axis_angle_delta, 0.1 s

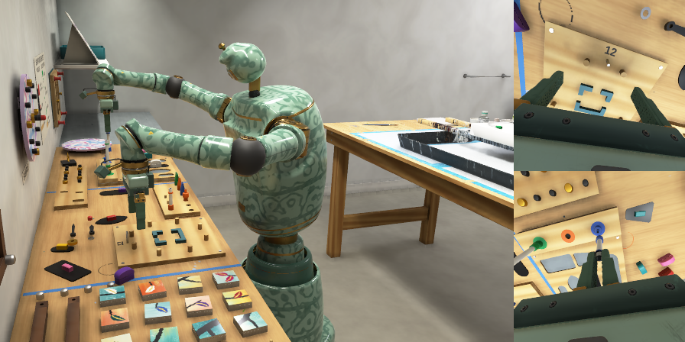R 542 -493 167, 0 -1 -100, -9 -100 1, 9. L 567 281 89, 0 0 -100, 0 -100 0, 110. Base. Camera 753 1453 557, -39 -88 -28, -92 40 3

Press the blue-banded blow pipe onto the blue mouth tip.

right position: 1.1 0.0 -0.6; gripper: 0.0
left position: 0.0 0.0 0.0
base: 0.0 0.0 0.0
